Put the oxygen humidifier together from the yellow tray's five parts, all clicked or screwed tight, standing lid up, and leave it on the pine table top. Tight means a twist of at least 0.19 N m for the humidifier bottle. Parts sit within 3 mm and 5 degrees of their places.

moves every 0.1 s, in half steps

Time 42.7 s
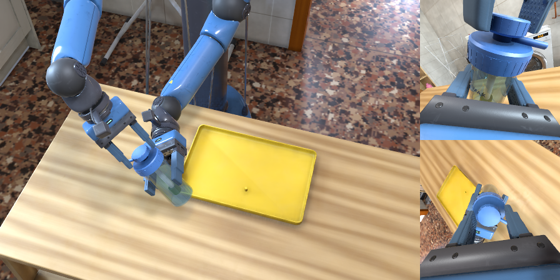C553 R462724413553582480430529434054e428672505 L473739402502495400416554495063e512709521

R500500502444416521500
R500500500443414521500
R500500500443412521500
R500498502444414521500
R500498502444414523500
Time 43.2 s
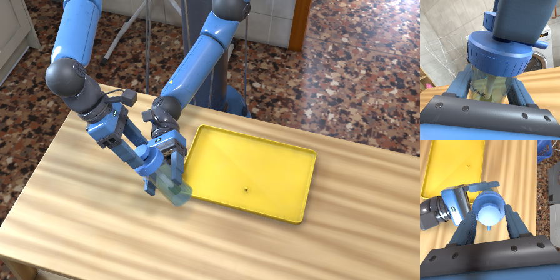C553 R462724413554582480504473404054e428673505 L472739402502495400416554495063e512709521

R500500500442412523500
R502500500444414521500
R500498502444414521500
R500498502442412523500
R500500500442412523500
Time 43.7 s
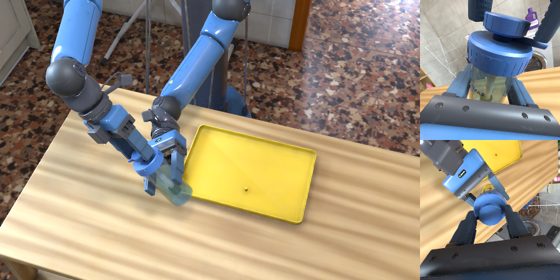C553 R462724413554582480574443465054e428673505 L473739402502495400416554495063e512709521

R502500500444414521500
R500498500444414521500
R500498500443414521500
R500498502442414523500
R500500502446418521500
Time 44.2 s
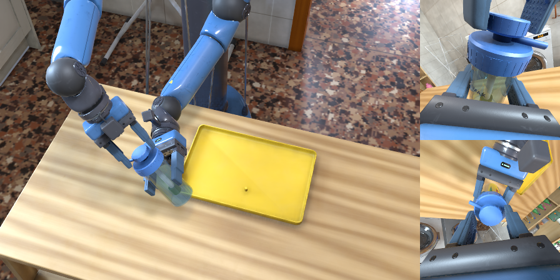C553 R462724413554582479573467560054e428673505 L473739402502495400416554495063e512709521

R500500502453426519500
R500498500467448513500
R500498500485478505500
hold
R500500500500500500500
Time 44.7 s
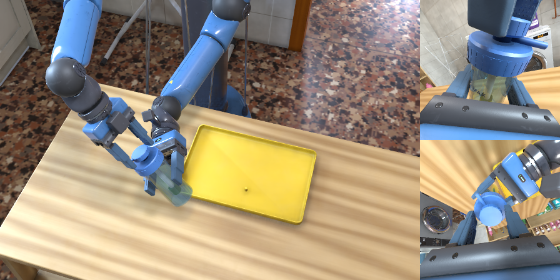C553 R462724413554582480552486584054e428673505 L473739402502495400416554495063e512709521

R500500500500500500460
R502498502500500500460
R500498502500500500460
hold
R500500500
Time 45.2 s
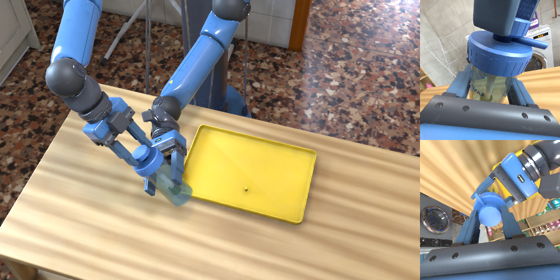C553 R462724413554582480552486584041e428673505 L473739402502495400416554495063e512709521

R500500498500502500460
hold
R500498500
R500498500509514498500
R500500500524538491500
